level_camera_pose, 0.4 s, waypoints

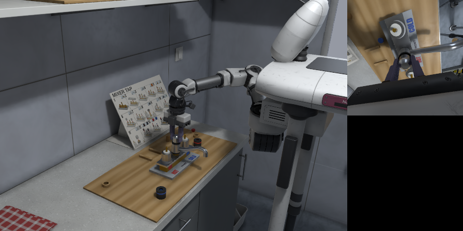R 29 659 1316, 0 100 0, 80 0 -60, 31. Base. Camera 801, 1 39 92, 100 -3 0
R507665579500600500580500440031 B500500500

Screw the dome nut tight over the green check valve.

R507665579501600499580499439041
